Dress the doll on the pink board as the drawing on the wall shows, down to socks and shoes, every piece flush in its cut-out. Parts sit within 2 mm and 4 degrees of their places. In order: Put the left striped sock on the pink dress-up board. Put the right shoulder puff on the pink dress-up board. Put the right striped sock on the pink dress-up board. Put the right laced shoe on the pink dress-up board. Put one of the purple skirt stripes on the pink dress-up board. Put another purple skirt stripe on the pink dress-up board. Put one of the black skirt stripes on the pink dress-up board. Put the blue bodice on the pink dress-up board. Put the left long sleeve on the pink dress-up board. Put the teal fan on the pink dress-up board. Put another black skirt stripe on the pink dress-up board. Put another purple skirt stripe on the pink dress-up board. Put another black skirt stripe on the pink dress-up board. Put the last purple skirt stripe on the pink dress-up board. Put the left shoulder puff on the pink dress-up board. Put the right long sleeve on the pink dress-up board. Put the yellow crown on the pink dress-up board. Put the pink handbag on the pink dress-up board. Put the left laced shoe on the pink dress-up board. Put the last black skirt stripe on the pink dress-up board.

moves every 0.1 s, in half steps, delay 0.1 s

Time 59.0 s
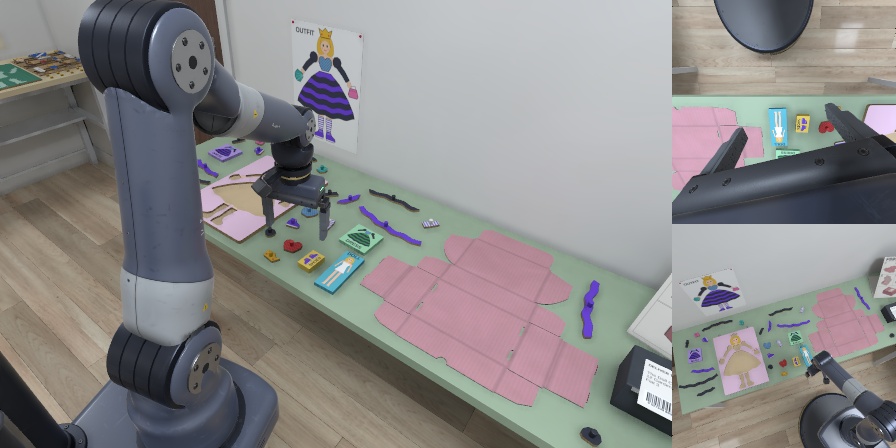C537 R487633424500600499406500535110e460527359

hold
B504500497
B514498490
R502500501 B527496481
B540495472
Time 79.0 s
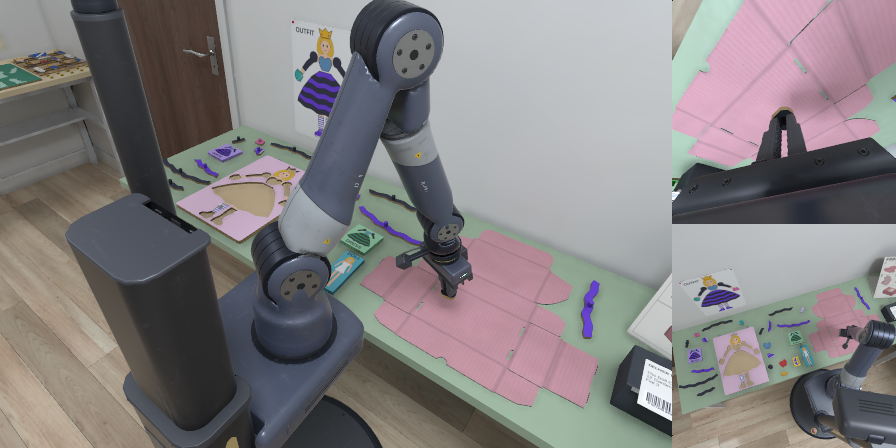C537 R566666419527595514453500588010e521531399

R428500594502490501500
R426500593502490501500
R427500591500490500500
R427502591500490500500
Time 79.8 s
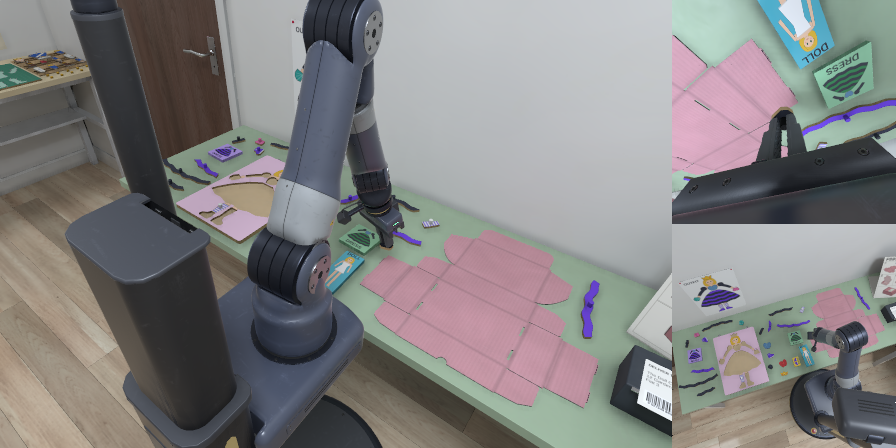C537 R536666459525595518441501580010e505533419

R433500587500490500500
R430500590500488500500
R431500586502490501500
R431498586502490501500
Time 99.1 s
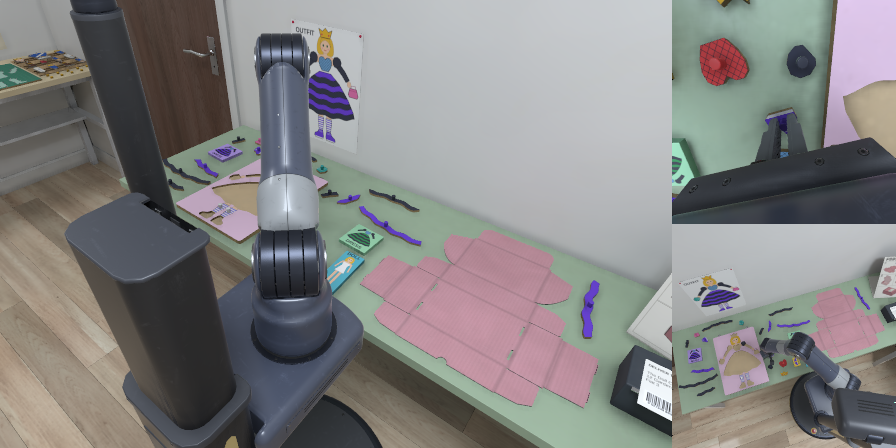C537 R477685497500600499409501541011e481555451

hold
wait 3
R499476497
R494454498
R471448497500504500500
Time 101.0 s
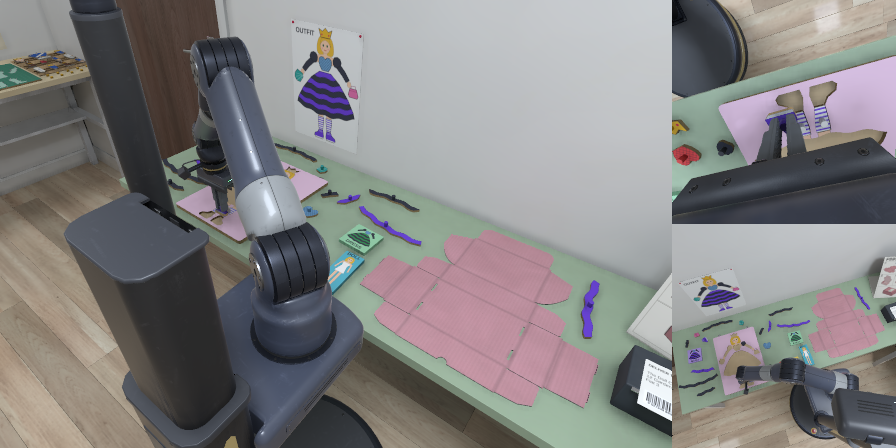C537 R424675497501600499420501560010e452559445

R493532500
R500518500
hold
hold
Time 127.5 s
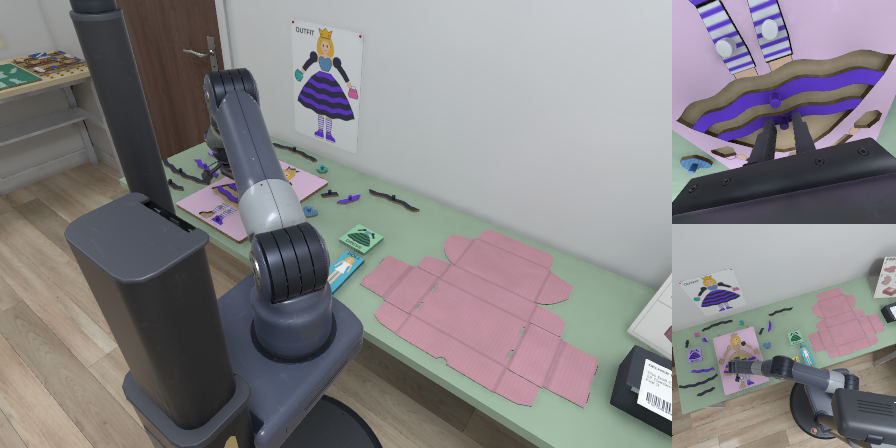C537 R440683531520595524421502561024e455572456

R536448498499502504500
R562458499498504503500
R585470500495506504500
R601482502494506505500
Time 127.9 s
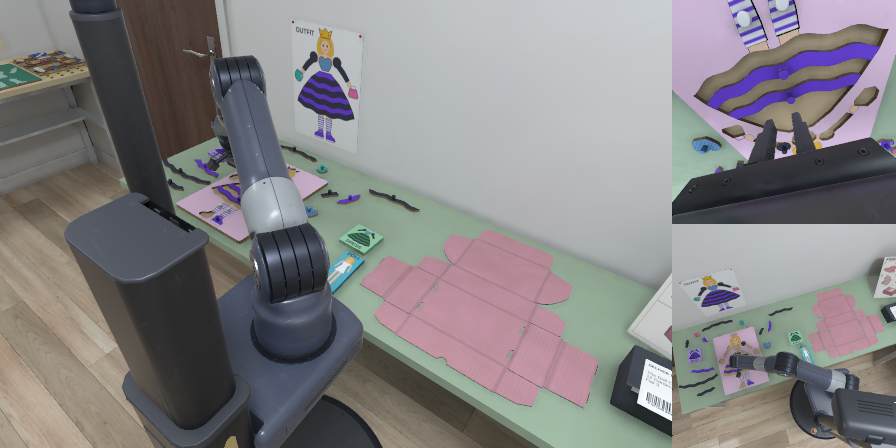C537 R449673531518596522422500563024e463564454

R607492501494506505500
R610496499494506505500
R609498500495506507500
R609498500495506507500
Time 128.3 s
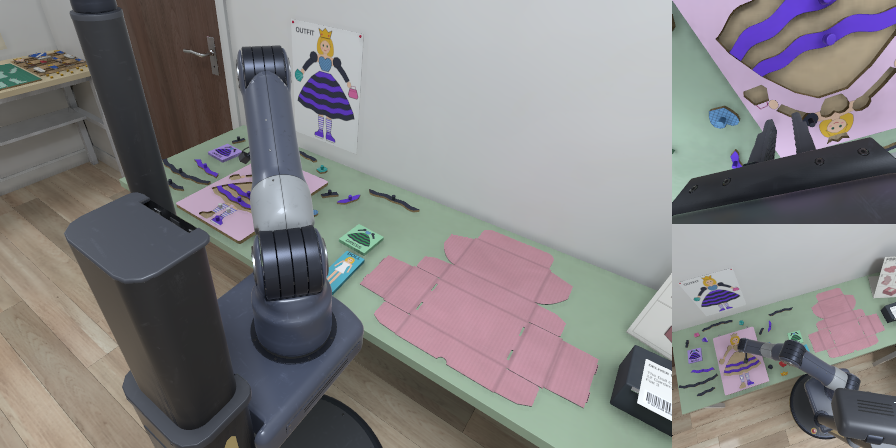C537 R473671531514597517425500566024e477561455

R608498499494506505500
R610498499494508505500
R609500500494506505500
R609498500494506505500
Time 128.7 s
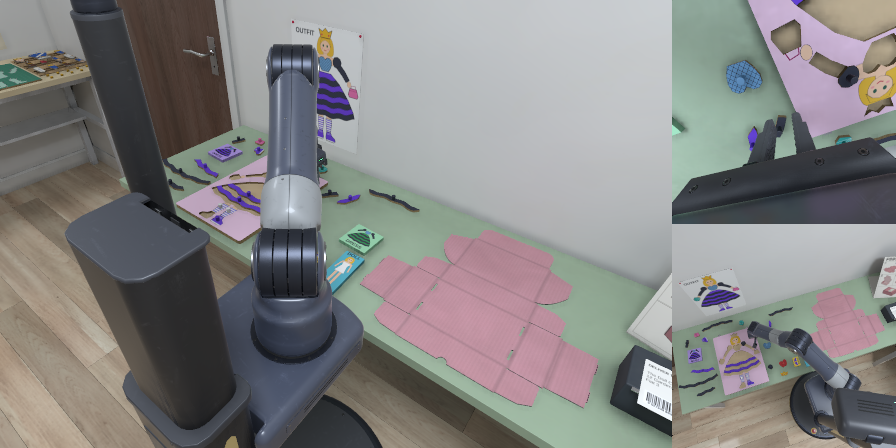C537 R496671531510599512429499570024e491562456

R608498499494506505500
R609498497494506505500
R610498499494506505500
R608498499494506505500
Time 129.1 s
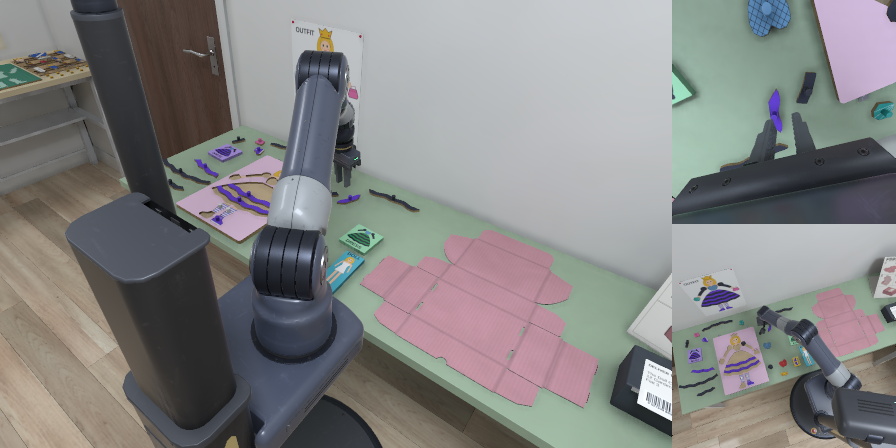C537 R520671531506600507432499573024e504566458

R603500498492506504500
R602500497495506504500
R593506499495506504500
R579512499495504504500
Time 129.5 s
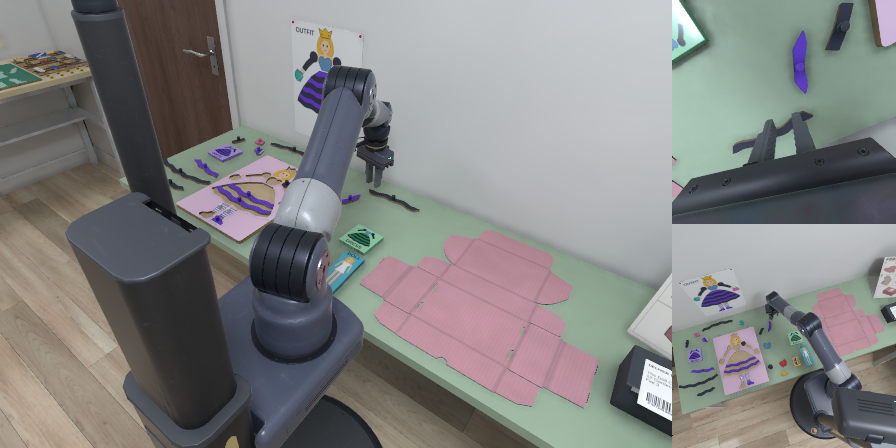C537 R543672531502600502435500576024e517575459

R559524499496504502500
R540528498
R521520498
hold
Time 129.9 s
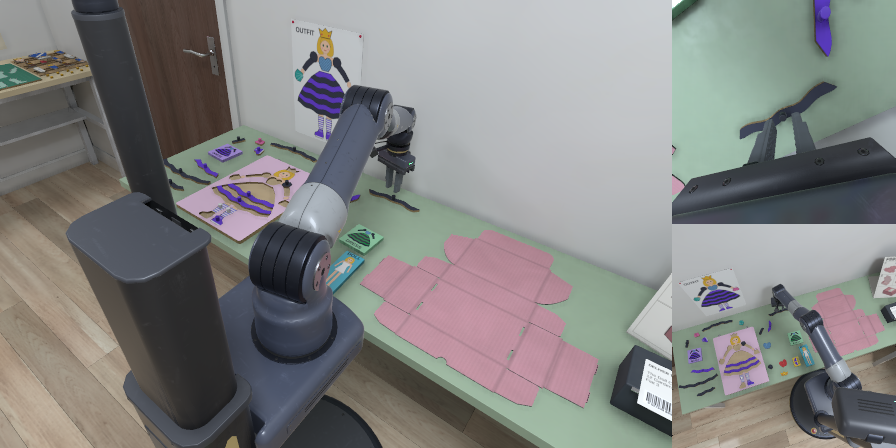C537 R554677531500600499437501578024e522584460

hold
hold
hold
hold
R500512500
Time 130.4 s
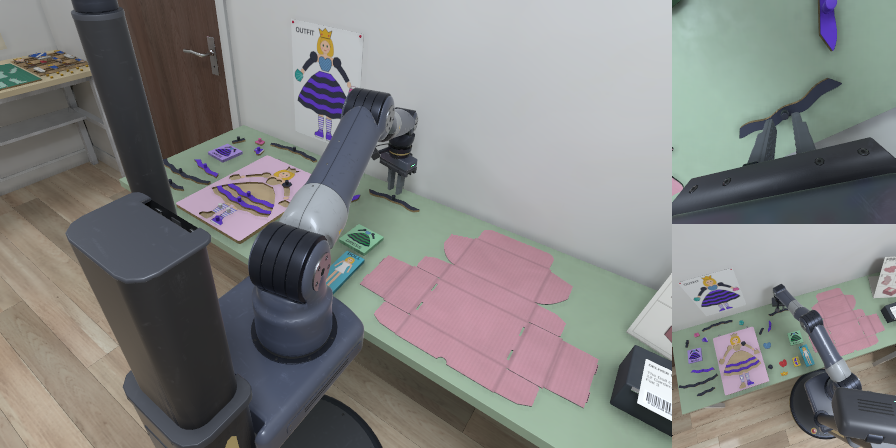C537 R554678530500600499437501578024e522584460

R500526500499500502500
R499530497
R499526497
R499518497
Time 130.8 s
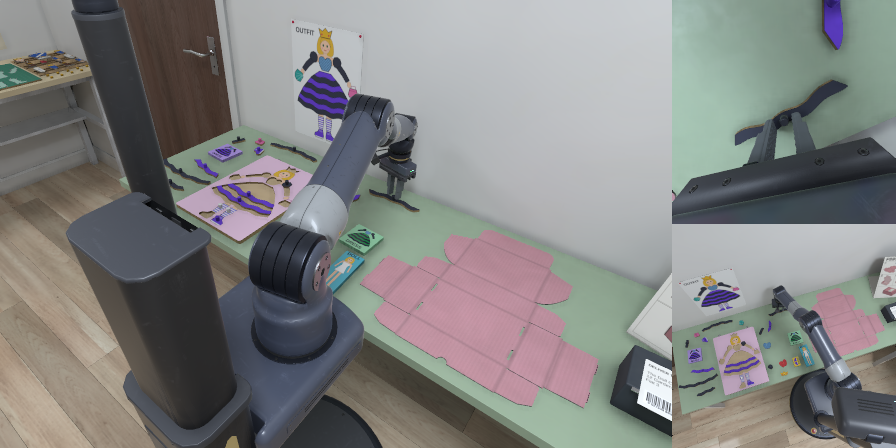C537 R554684531500600499437501578024e523588462

R501508498
hold
R499500497
R498498499500500500476
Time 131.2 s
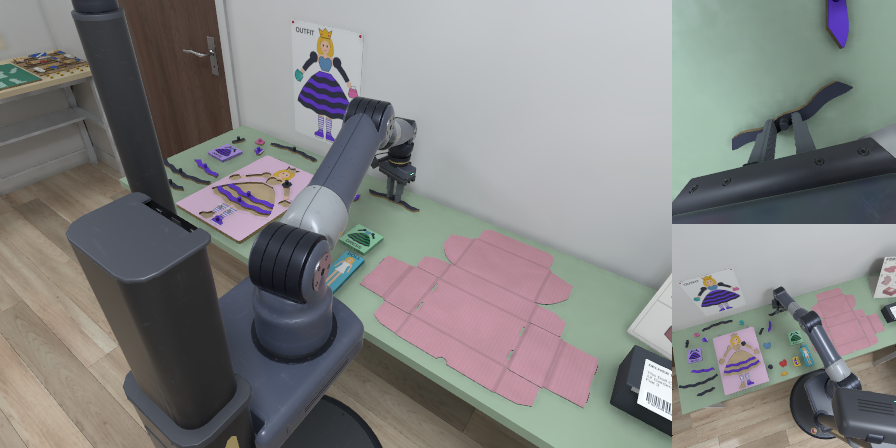C537 R554685531500600499437501578024e523589462

hold
hold
hold
hold
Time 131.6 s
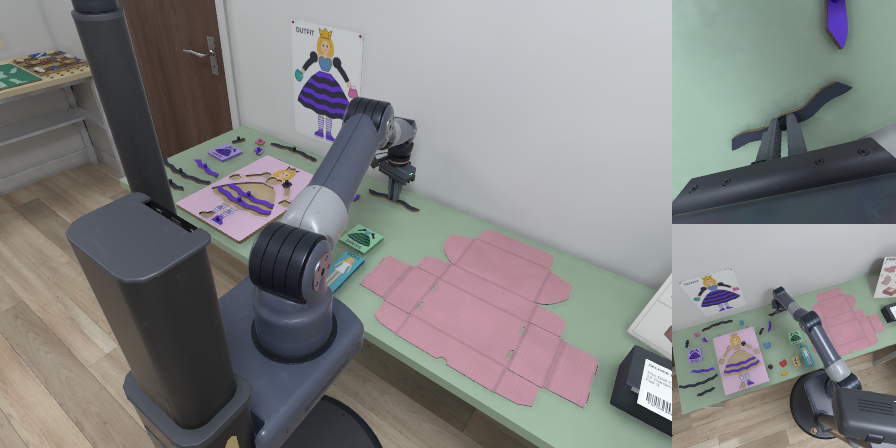C537 R554685531500600499437501578010e523589462

hold
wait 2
R499476497
R495452497500496500500
R475440497500480500500
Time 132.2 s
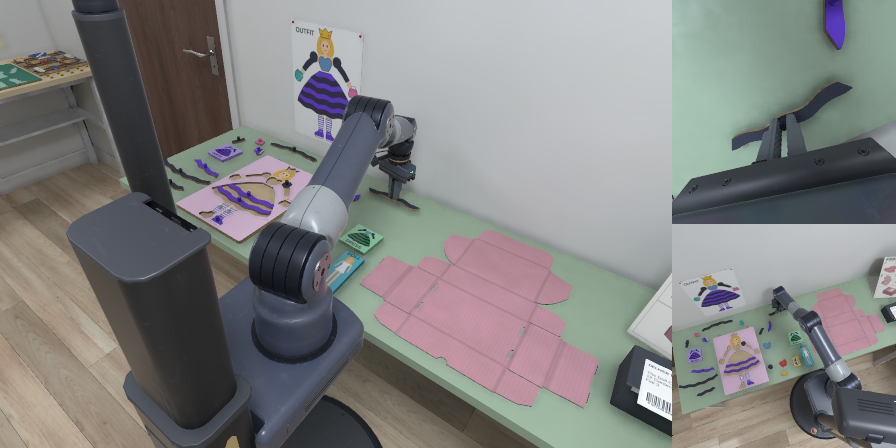C537 R554680531500600499436501577010e523585461

R450446499500460500500
R427460500500442500500
R412476500500430500500
R408488500500428500500
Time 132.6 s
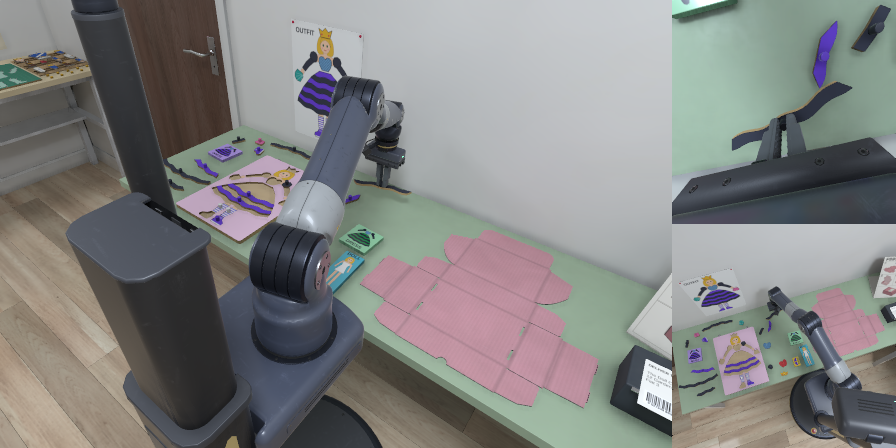C537 R539672531500600499411501545010e514575460

R408494500500426500500
R410498501500426500500
R408498500500426500500
R408496500499426502500
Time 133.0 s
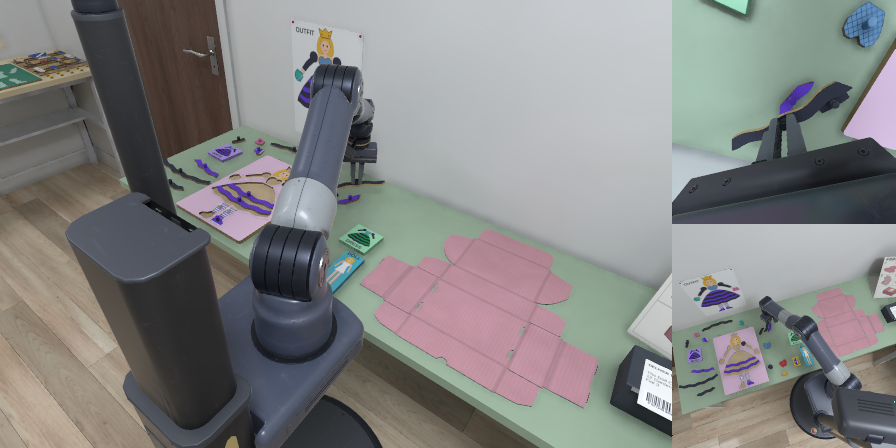C537 R519671532501600499400501491010e504570460

R408498500499426502500
R410500501500428500500
R408498500500426500500
R409496498500426500500
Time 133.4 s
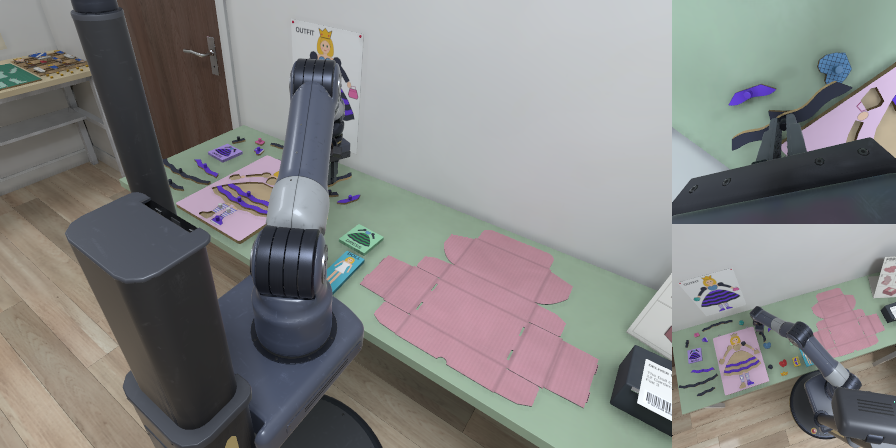C537 R499671533501600499421500439010e493569461

R408496500499426502500
R408498500499426502500
R408500500501426503500
R410498501502426501500
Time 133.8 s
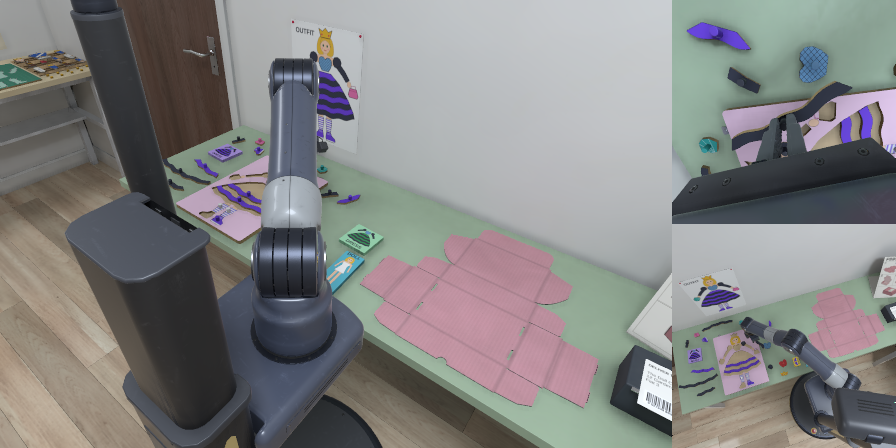C537 R479671533501600499465499406010e483569461

R408496500500426500500
R406498498500426500500
R408500500501426503500
R412504500501428503500
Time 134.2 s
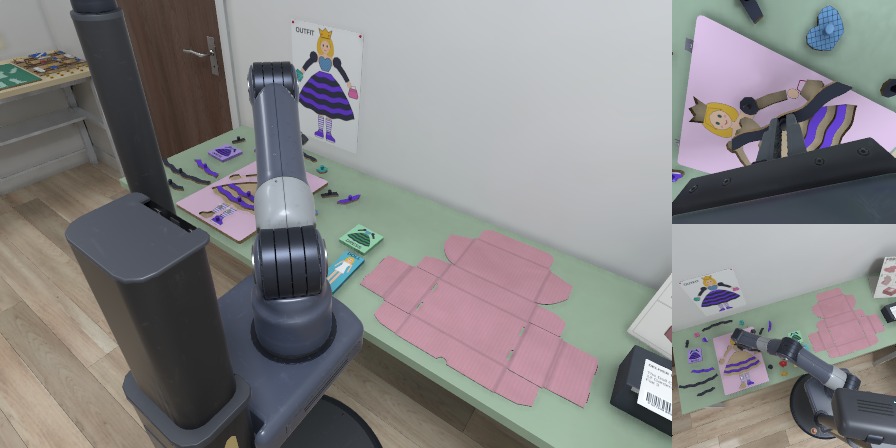C537 R459671534501600499521499402010e472572461

R418510499499434502500
R431522498500444500500
R447532500502456501500
R474536499501476503500
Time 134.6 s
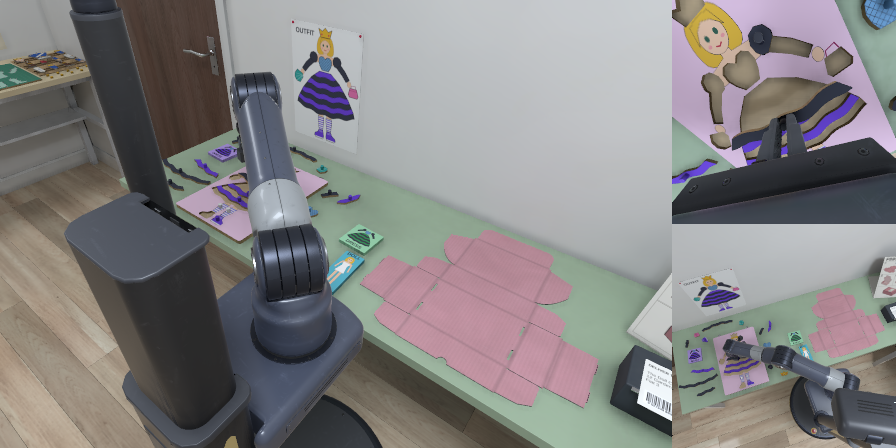C537 R443676534501600499560499420010e464578462

R494534498
R501520498
hold
hold
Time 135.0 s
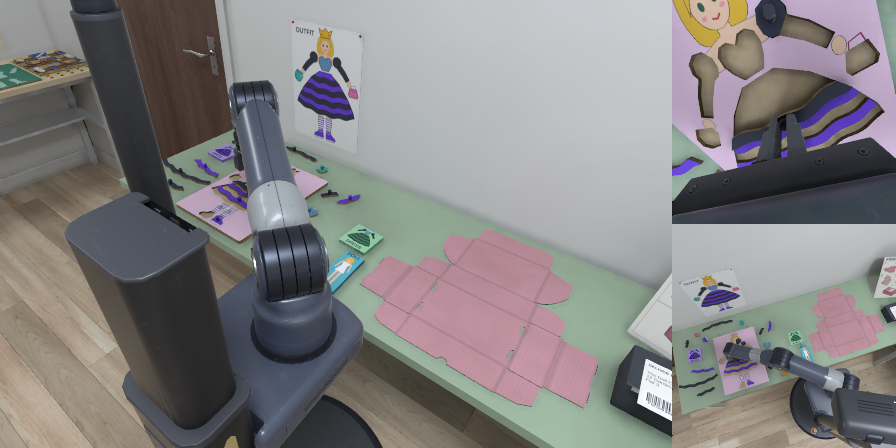C537 R442681534500600499562499422010e463582463

hold
R501500498501500498500
R501502498
R499506497
R501506498502500501500
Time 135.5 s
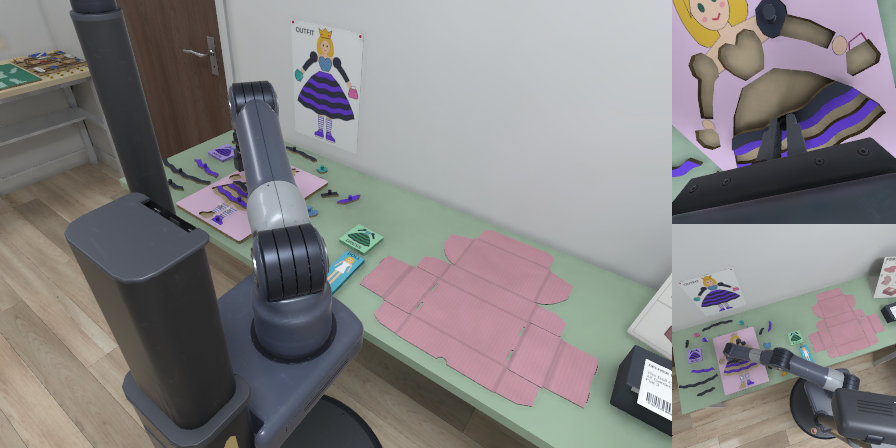C537 R442682534501600499562499422010e463582463

R501508498
R501506498
hold
hold
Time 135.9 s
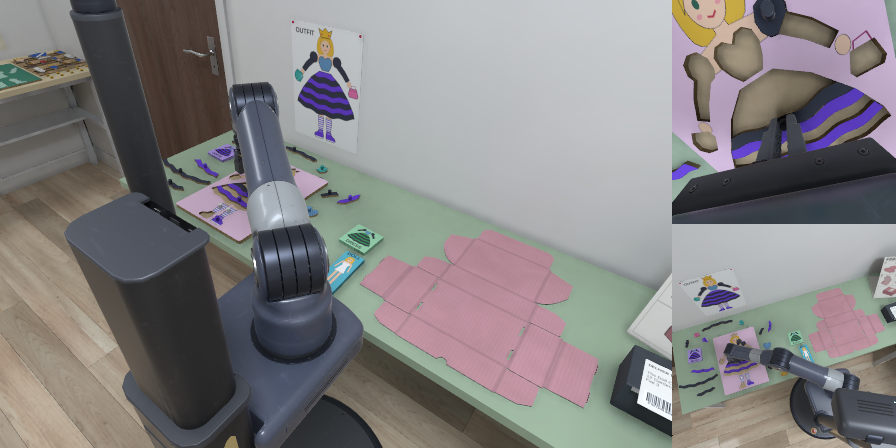C537 R442684534500600500562500422010e463583464

R499500497500500500514
hold
hold
hold
hold
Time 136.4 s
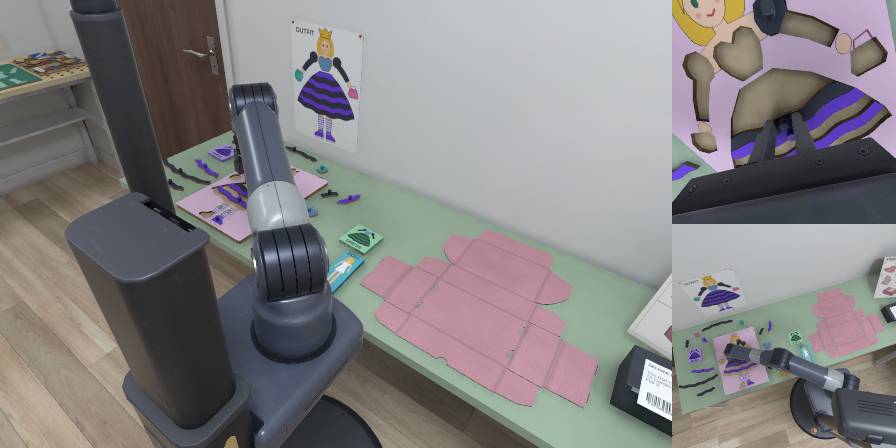C537 R442684534500600500562499422024e463583464

hold
R501476498
R501452498
R501432498
R501430498
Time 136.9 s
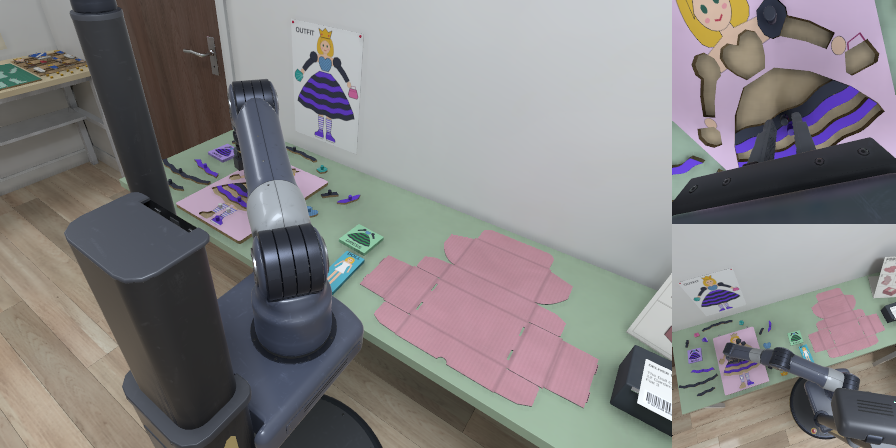C537 R442677534500600500562500422024e464578462

R501450498
hold
hold
hold
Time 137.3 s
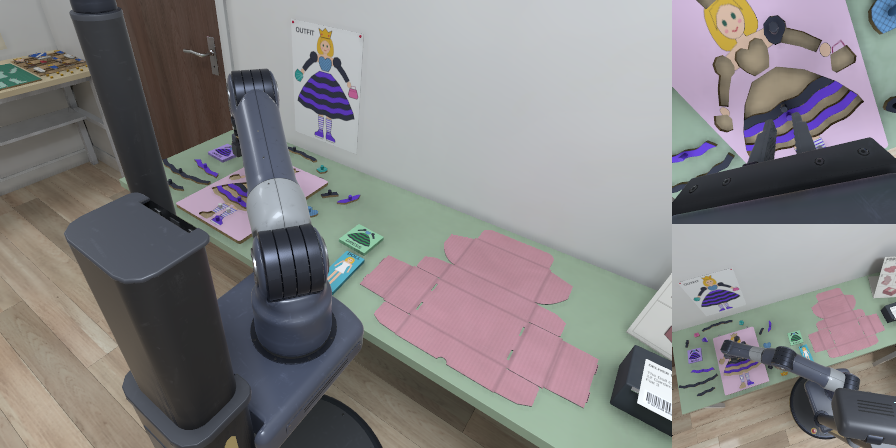C537 R442669534500600500562500422024e464575461

R499498497
B500505500
B500514500
B500524499
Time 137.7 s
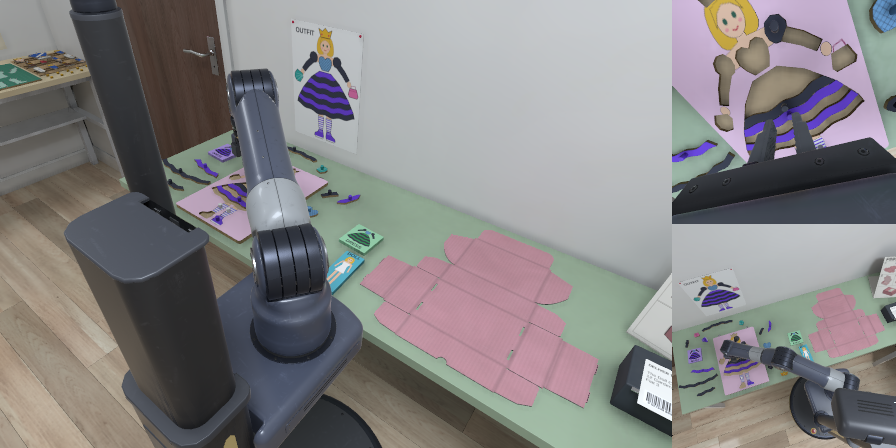C537 R440669536500600500562500422024e462575462

B499533499
B499541499
B500549498
B500555498
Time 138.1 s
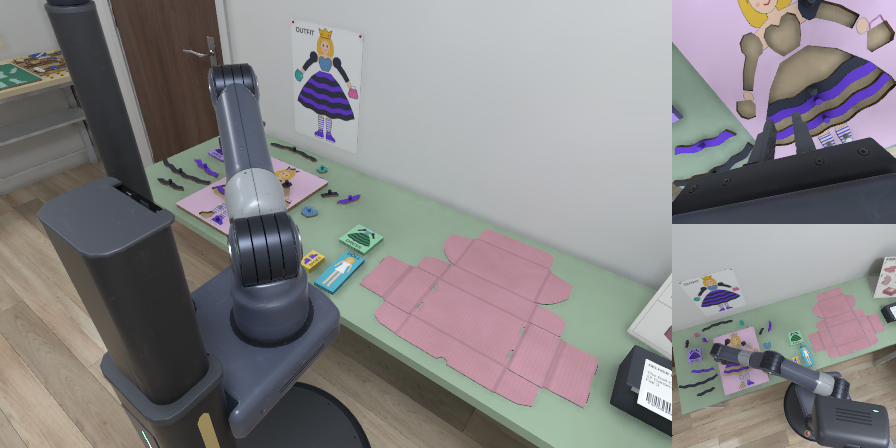C537 R427669546500600500562500422024e448575472

B500560498
B499564498
B499568498
B500569498
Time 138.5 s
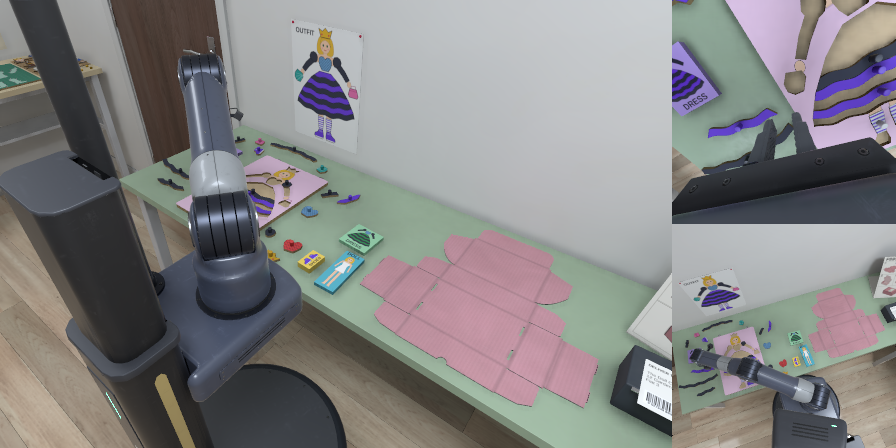C537 R406669563500600500562500421024e426575489

R501498498 B500568498
B500566498
B499563499
B499559499
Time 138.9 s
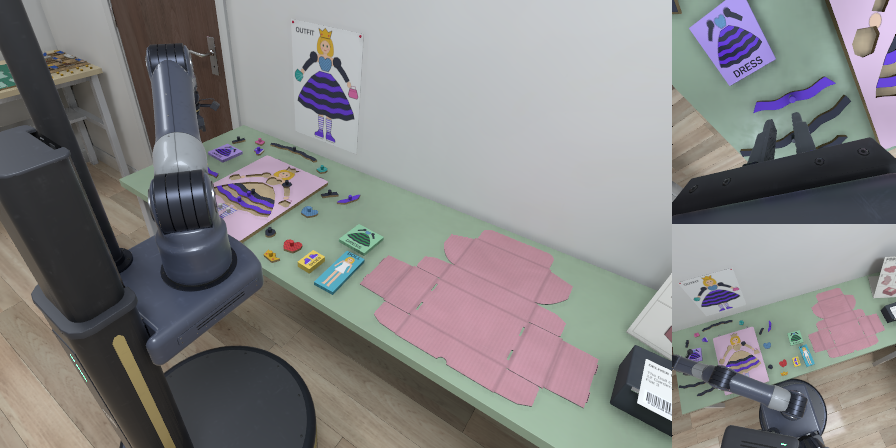C537 R383669581500600500561499421024e404575507

B500554498
B500548498
B500538499
B500530499
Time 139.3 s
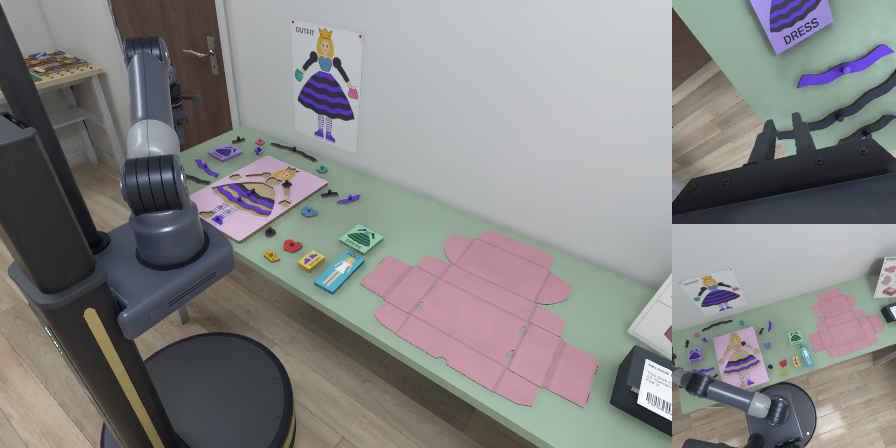C537 R367669594500600500561499421024e388575519

B500521500
B499511500
hold
hold
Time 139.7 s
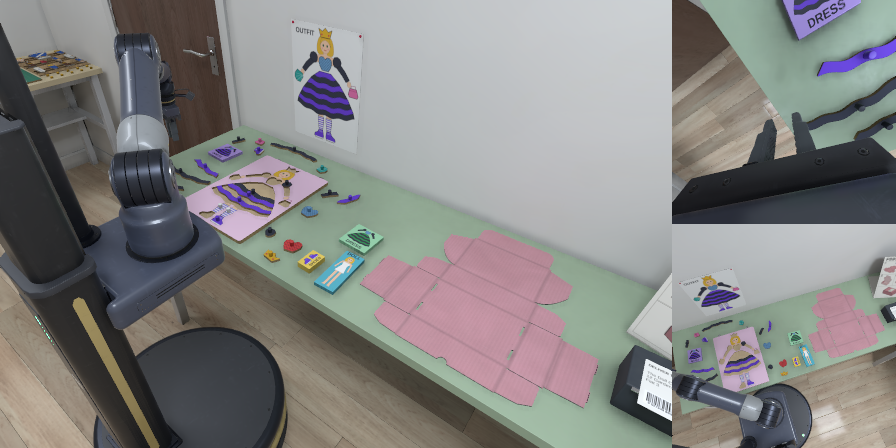C537 R363669597500600500561499421024e383575523

hold
hold
hold
hold
